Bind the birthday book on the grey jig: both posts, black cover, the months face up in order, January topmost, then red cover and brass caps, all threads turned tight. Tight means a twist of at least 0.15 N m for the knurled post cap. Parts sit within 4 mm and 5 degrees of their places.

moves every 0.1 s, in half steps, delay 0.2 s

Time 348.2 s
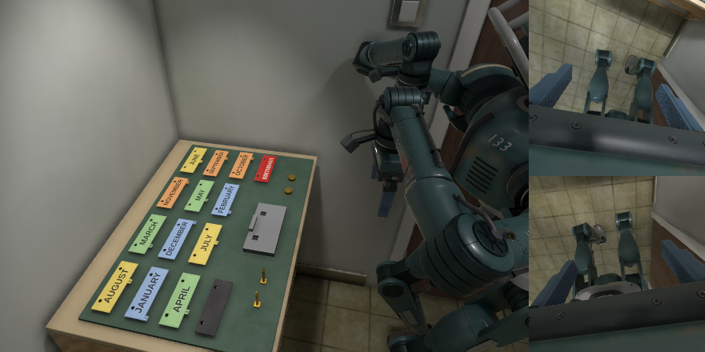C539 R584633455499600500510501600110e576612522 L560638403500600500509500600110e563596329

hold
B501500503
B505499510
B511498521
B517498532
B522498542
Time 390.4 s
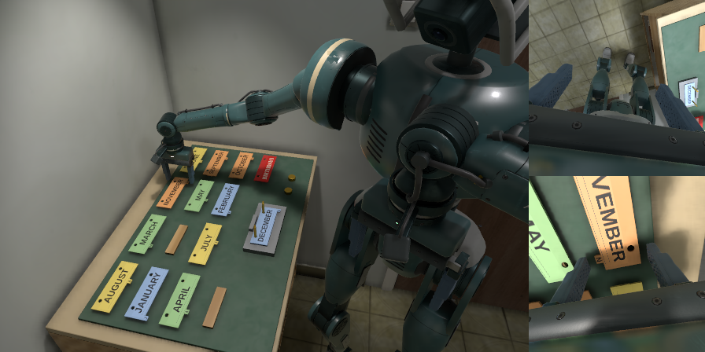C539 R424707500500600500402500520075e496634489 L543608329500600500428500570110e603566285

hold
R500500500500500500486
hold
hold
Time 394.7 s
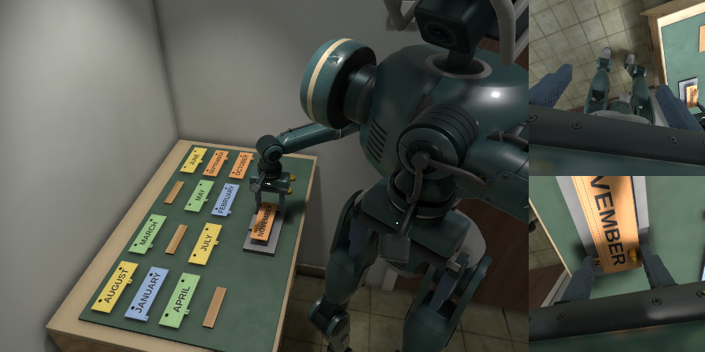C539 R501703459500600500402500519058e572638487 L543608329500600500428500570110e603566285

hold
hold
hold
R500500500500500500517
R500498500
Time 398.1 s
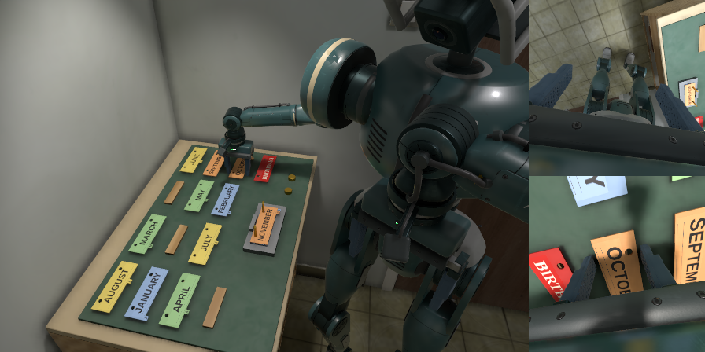C539 R473710511500600500402500520059e545640496 L543608329500600500428500570110e603566285

hold
hold
hold
hold
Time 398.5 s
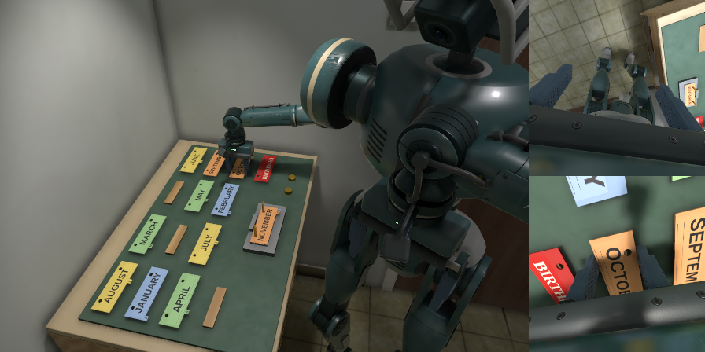C539 R473710511500600500402500520050e545640495 L543608329500600500428500570110e603566285

R500500500500500500493
R500498500500500500504
R500486500
R501472496
R506456475
R516448448
R523454420
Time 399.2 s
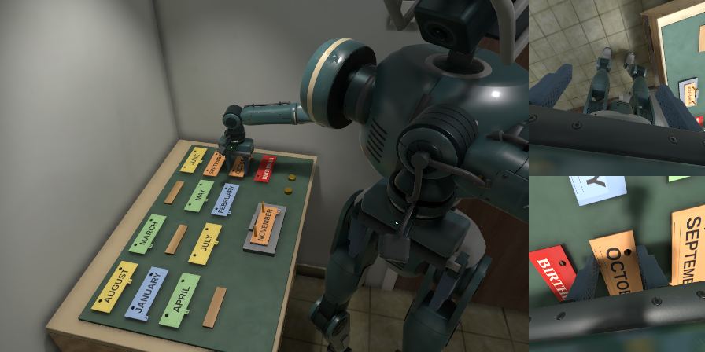C539 R473707511500600500402500520049e546639496 L543608329500600500428500570110e603566285

R527466402e537512479
R529472395e531518474
R528472393
R529472395
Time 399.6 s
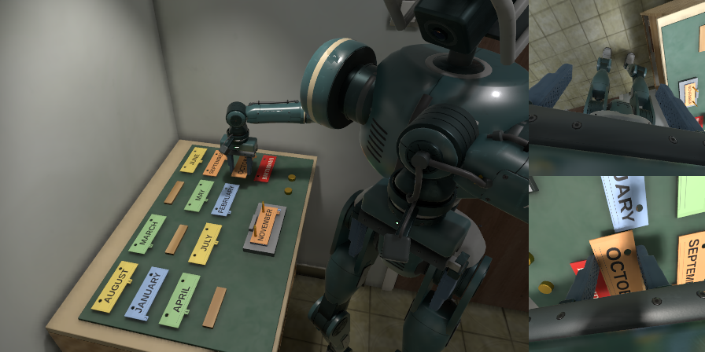C539 R477697496500600500402500520049e554639494 L543608329500600500428500570110e603566285

R531472394
R530478392
R530486390e501528468
R531494390
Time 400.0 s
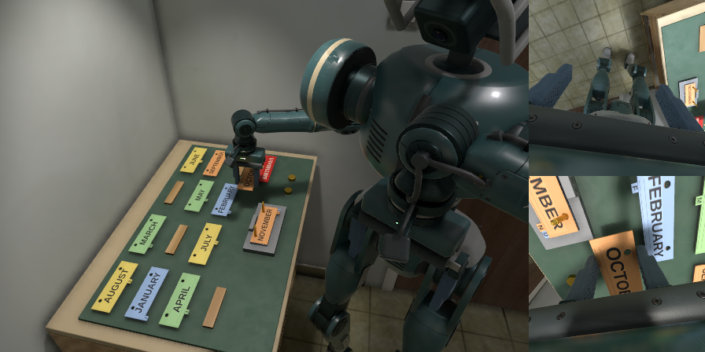C539 R484691473500600500402500520049e558643489 L543608329500600500428500570110e603566285

R531500390
R530504398499500498500
R526510410
R516518444
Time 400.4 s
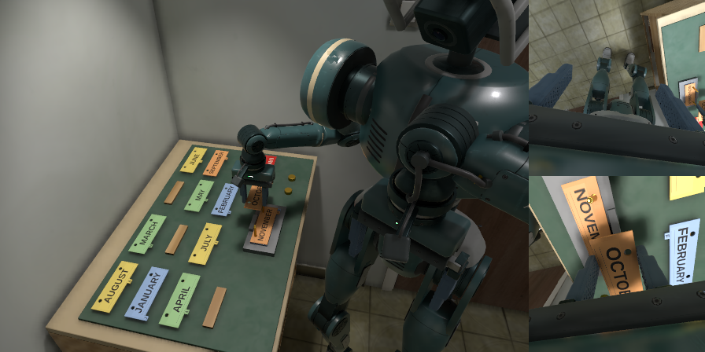C539 R491689450500600500402499520049e558649482 L543608329500600500428500570110e603566285

R507524477
R502518495
hold
hold
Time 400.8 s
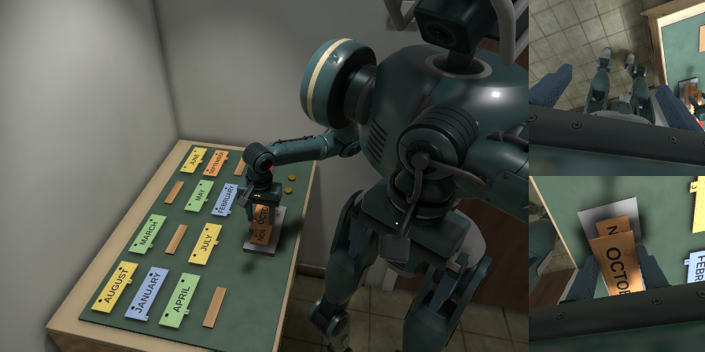C539 R495693437500600500402500521049e557652477 L543608329500600500428500570110e603566285

R500500500
hold
R498504494
R497508491500502500500
R496514495
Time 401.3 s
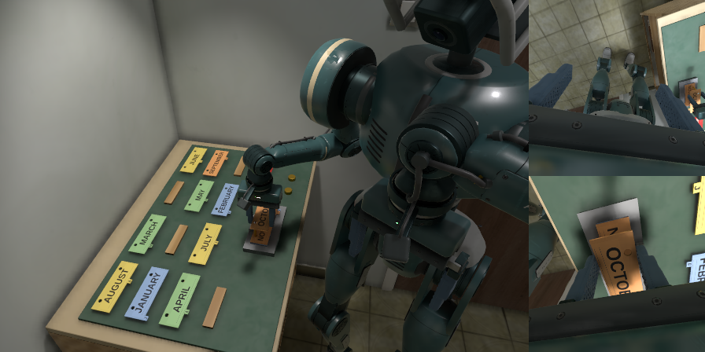C539 R495694437500600500402500521049e557652477 L543608329500600500428500570110e603566285

R500520500
R500528500
R500534500
R500536500e510500492
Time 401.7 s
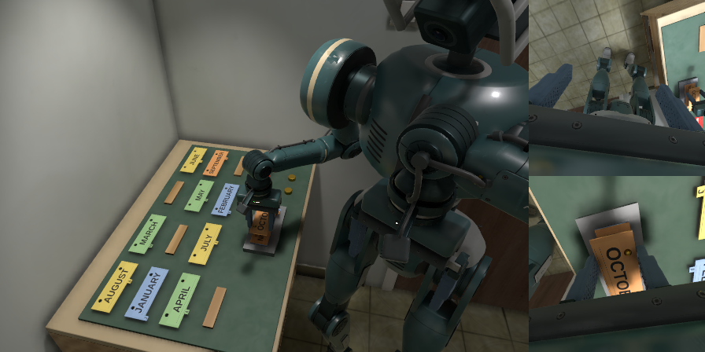C539 R495697436500600500402500522049e557653476 L543608329500600500428500570110e603566285

R503536501
R500522500
R500508500
hold
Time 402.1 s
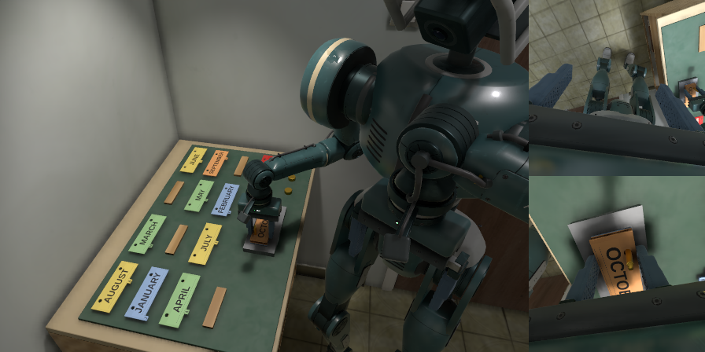C539 R495705436500600500402500522049e559653475 L543608329500600500428500570110e603566285

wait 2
R500500500500500500517
R500498500
R500488500
R498472501
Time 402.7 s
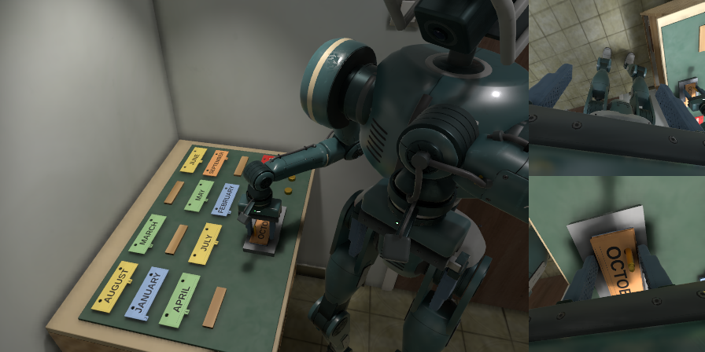C539 R495705436500600500402500522058e559653475 L543608329500600500428500570110e603566285

R497450503
R491436511
R475450543
R458474574e480490528
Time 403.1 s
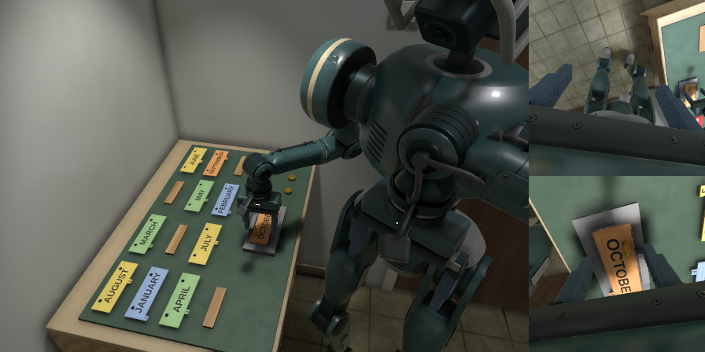C539 R494697436500600500402500522066e558653476 L543608329500600500428500569110e603566285

R451492591e483486529
R448498594e481484530
R448504594
R449508592
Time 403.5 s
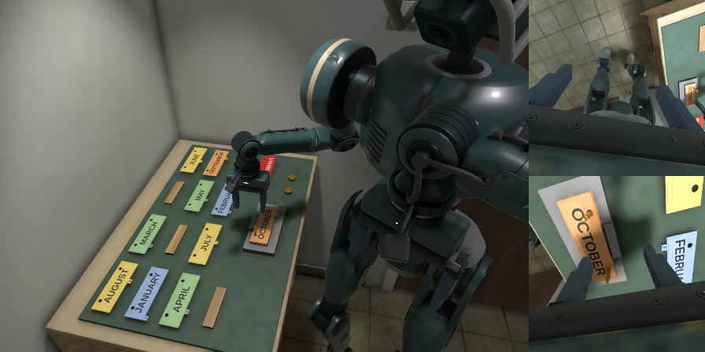C539 R485692452500600500402500521066e554651481 L543608329500600500428500570110e603566285

R449512592
R449516592
R451520591
R451520591501500502500e465490516
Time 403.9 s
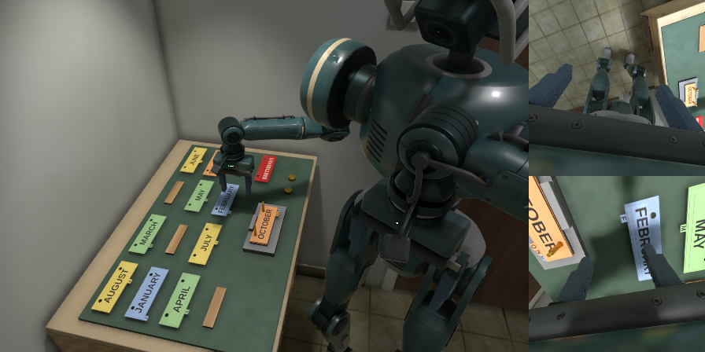C539 R474694471501600500402501521066e548647488 L543608329500600500428500570110e603566285

R451518589e461492516
R451518589e455488516
R449518590e448486516
R451518589
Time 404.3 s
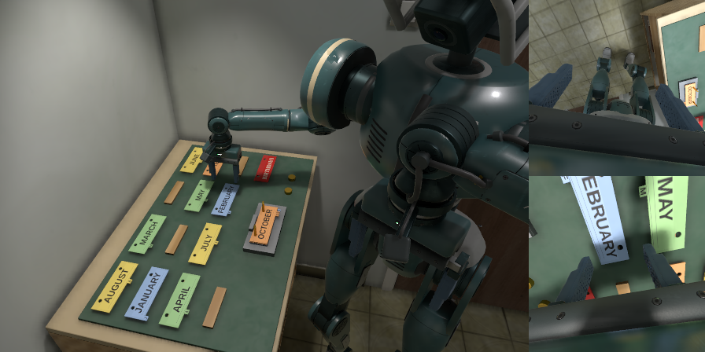C539 R463698491500600500402500521066e540644493 L543608329500600500428500569110e603566285

R456518581
R461516571
R471512550
R483506531
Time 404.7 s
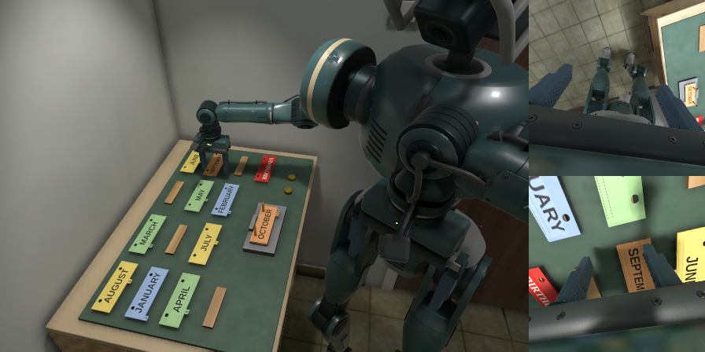C539 R453701509500600499402500521066e529641496 L543608329500600500428500570110e603566285

R493502515
hold
hold
hold
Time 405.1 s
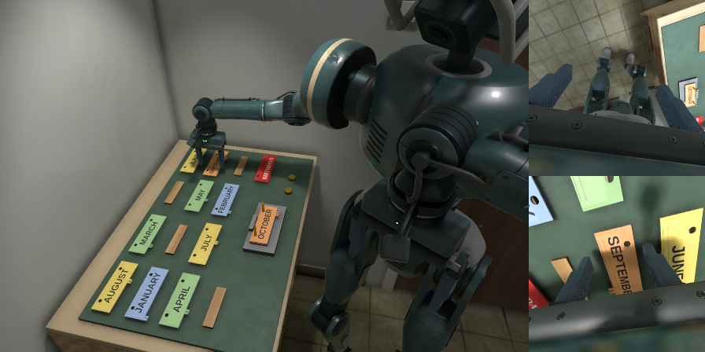C539 R449703515500600500402500521066e522639497 L543608329500600500428500569110e603566285

R502518499500498500500
R502534499500498500493
R500534500
R500522500
R500510500
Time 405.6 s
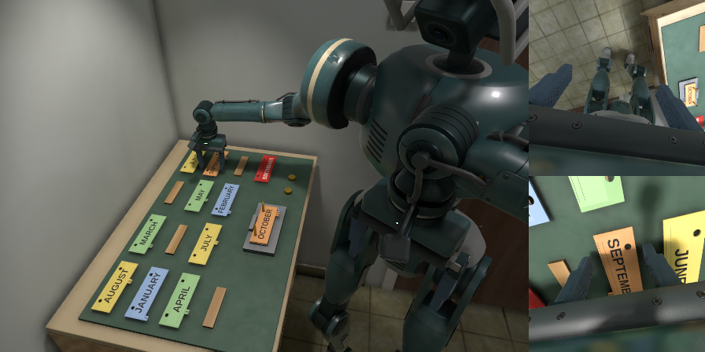C539 R449706515500600500402500520062e522640496 L543608329500600500428500570110e603566285

R500504500
hold
R500500500500500500486
hold
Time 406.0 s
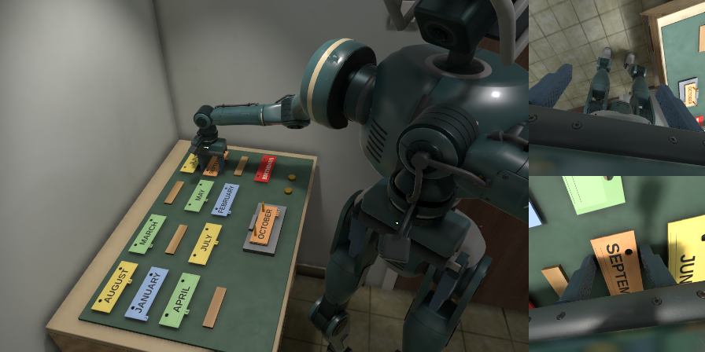C539 R449709515500600500402500520059e521640495 L543608329500600500428500570110e603566285

hold
hold
R500500500500500500493
hold
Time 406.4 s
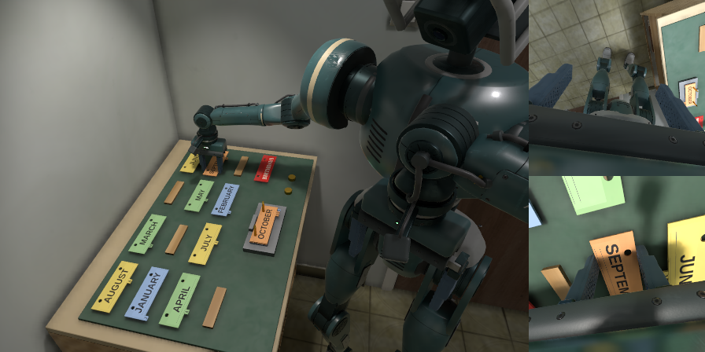C539 R449709515500600500402500520049e521640495 L543608329500600500428500570110e603566285

R500498500
R500486500
R502472495
R513460476
R528452452
R541460429
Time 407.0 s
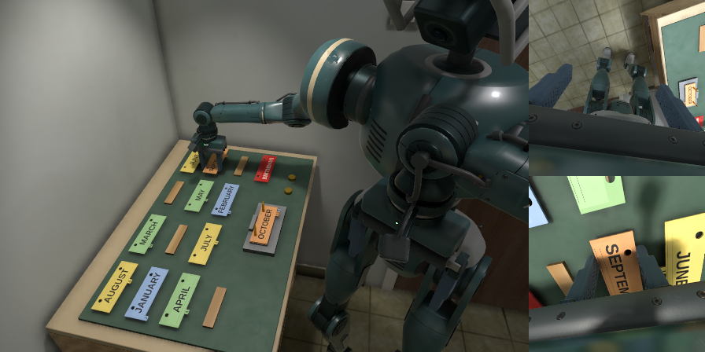C539 R450705514500600500402500520049e522640496 L543608329500600500428500570110e603566285

R549472411
R555478403
R555478403e554520479
R555480403e548520475
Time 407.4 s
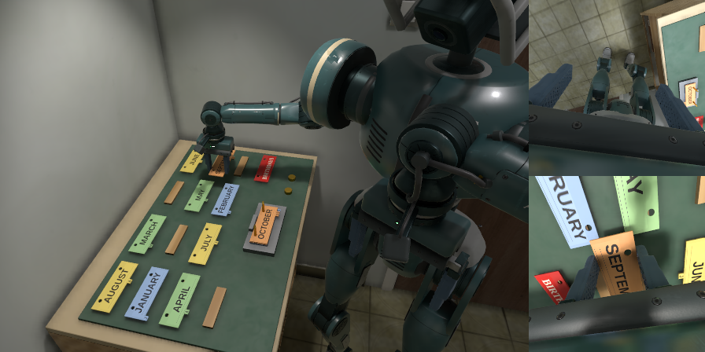C539 R459697498500600501402500520049e534641496 L543608329500600500428500569110e603566285

R554480401e543518477
R554480401e539514478
R554480401e534514476
R554482401e529514473
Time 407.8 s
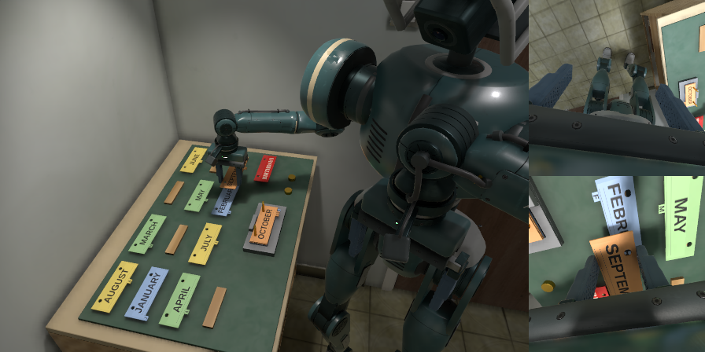C539 R471693477499600501402499520049e545645491 L543608329500600500428500570110e603566285

R554486401e524516472
R556492400499500498500e521518469
R557498402e520520467
R553504408e518518466
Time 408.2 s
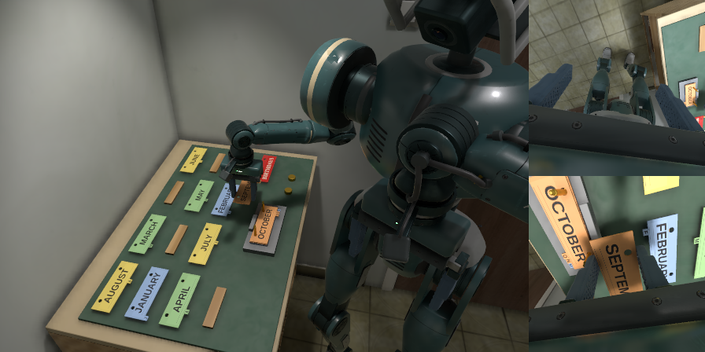C539 R484689456499600501402499520049e552648486 L543608329500600500428500570110e603566285

R546510418e515516469
R529518450e512510479
R514524478
R502518495
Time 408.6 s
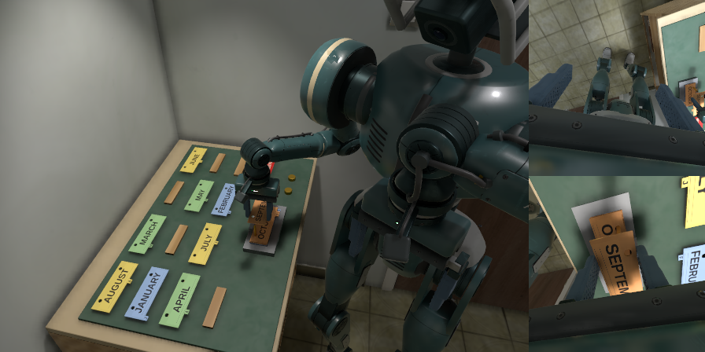C539 R494691438500600500402500521049e556652479 L543608329500600500428500570110e603566285

hold
hold
hold
R499504496
R497508492500502500500
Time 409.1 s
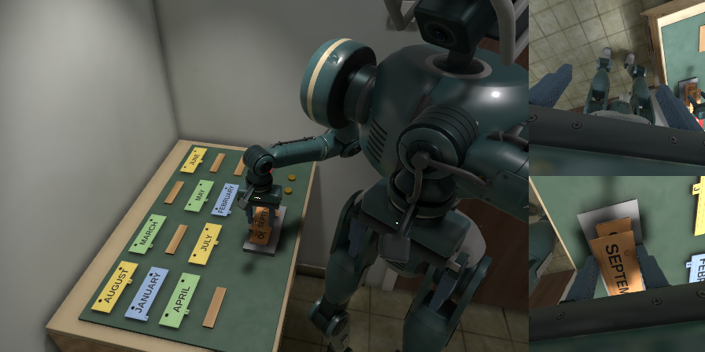C539 R495694436500600500402500521049e557652477 L543608329500600500428500570110e603566285

R498514494
R499520498
R500526500
R501530502
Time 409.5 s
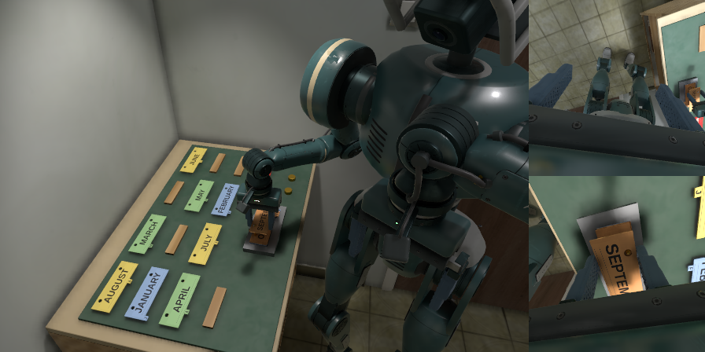C539 R495696435500600500402500522049e557653477 L543608329500600500428500570110e603566285

R501534502
R500534500
R500522500
hold
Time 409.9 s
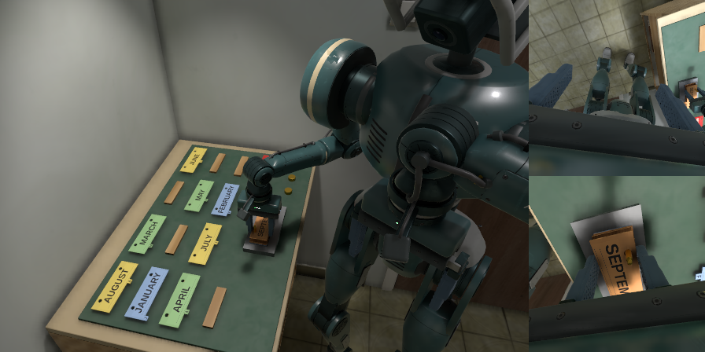C539 R495703436500600500402500522049e558653476 L543608329500600500428500570110e603566285

hold
hold
R500500500500500500517
R500498500
R500488500
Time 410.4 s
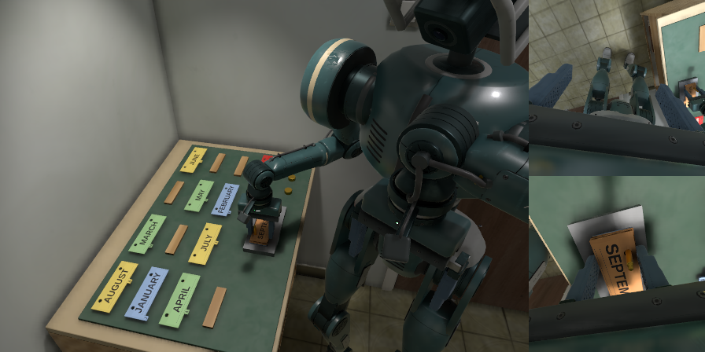C539 R495704436500600500402500522049e558653476 L543608329500600500428500570110e603566285

R497472499
R490450497
R477436493
R445452483e431530477
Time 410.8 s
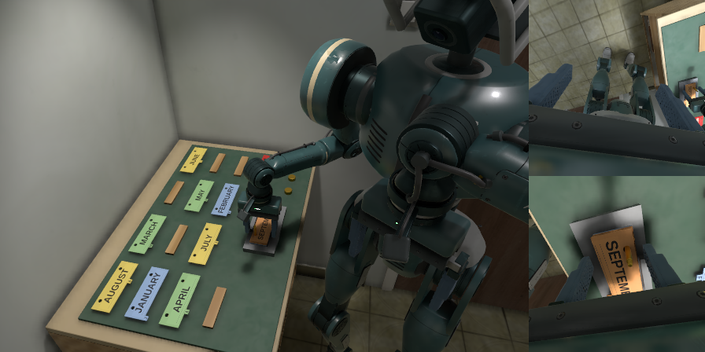C539 R495701435500600500402500522066e558653477 L543608329500600500428500570110e603566285

R414480471e400536467
R397500466499498498500e377520488
R395510467e368496510
R398512470e374482514
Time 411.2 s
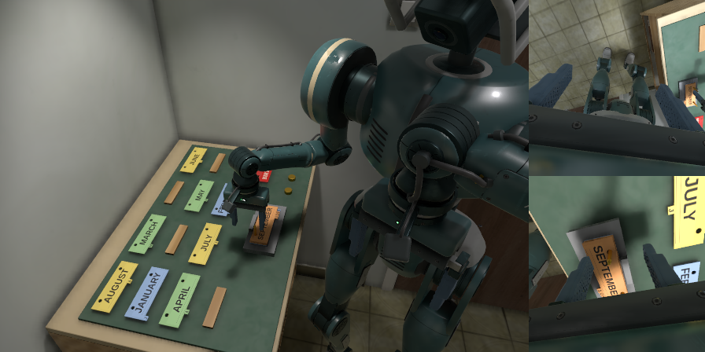C539 R484692432499600500402499522066e544658473 L543608329500600500428500570110e603566285

R398514468e391486491
R398516468498500501500
R400516467
R399516465
